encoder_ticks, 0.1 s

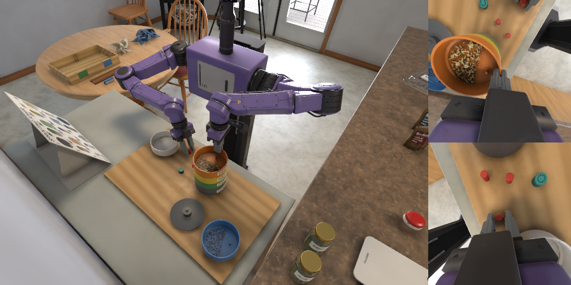R joints 75 33 92 122 -86 -81 37, 381 34 32, 10 39 -92, 97 -26 0, 26. L joints 138 56 55 125 -35 -99 7, 397 201 169, 0 0 -100, -99 -12 0, 4. Torso joints 749. Base. Camera 930 533 878, -57 -38 -73, -57 82 2
2906,2428,3098,3436,1071,1128,2472,26,3622,2687,2678,3470,1654,917,2125,4,749,0,0,2048

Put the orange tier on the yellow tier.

2906,2429,3098,3437,1072,1128,2472,26,3620,2687,2677,3473,1647,923,2126,0,749,0,0,2048
